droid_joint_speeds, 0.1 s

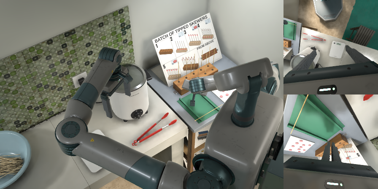R joints 2 57 -28 123 11 -96 122, 461 -526 93, 32 -54 -78, 95 22 24, 7. L joints 97 11 -84 92 -82 97 -98, 577 -38 411, 0 0 -100, 0 100 0, 128. Torso joints 813. Base. Camera -92 690 1518, 41 -54 -74, -85 -53 -8

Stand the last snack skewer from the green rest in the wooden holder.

[-0.72, 0.24, 0.82, -0.02, 1.24, 0.61, 0.51, 0.93, 0.00, 0.00, 0.00, 0.00, 0.00, 0.00, 0.00, 0.00, 0.002, 0.000, 0.000, 0.00]
